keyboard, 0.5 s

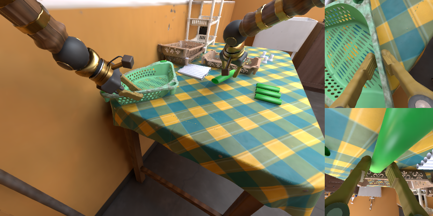R 306 246 582, 37 80 47, -69 -11 72, 30. L -83 248 395, 59 73 35, 27 23 -94, 8. Camera 295, 0 61 79, 100 0 0

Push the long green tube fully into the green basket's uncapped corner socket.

R> a45 r45 s27 e11 j18 x30 L> x8
